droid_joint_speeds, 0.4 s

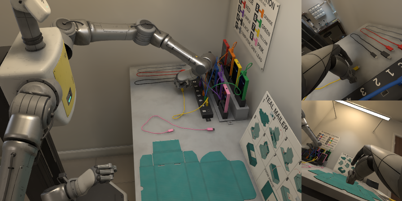R joints -15 68 -69 120 -112 -75 146, 276 -238 99, 84 31 -44, 47 -2 88, 9, tips 17 33 122, 18 68 124, 7 47 81, -11 44 71. L joints 69 38 -86 59 99 -104 -150, 640 344 28, 2 17 -99, 99 -12 0, 7, tips 17 -34 122, 18 -67 124, 6 -47 80, -11 -43 71. Torso joints 805. Base. Camera 398 -912 1025, 3 76 -65, 100 -8 -4

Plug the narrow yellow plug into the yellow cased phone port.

[0.00, 0.00, 0.00, 0.00, 0.00, 0.00, 0.00, 0.91, 0.000, 0.000, 0.000, 0.000, 0.000, 0.000, 0.000, 0.000, 0.000, 0.000, 0.000, 0.000, -0.04, -0.09, 0.05, -0.18, 0.07, 0.01, 0.13, 0.93, 0.000, 0.000, 0.000, 0.000, 0.000, 0.000, 0.000, 0.000, 0.000, 0.000, 0.000, 0.000, 0.000, 0.000, 0.000, 0.000]
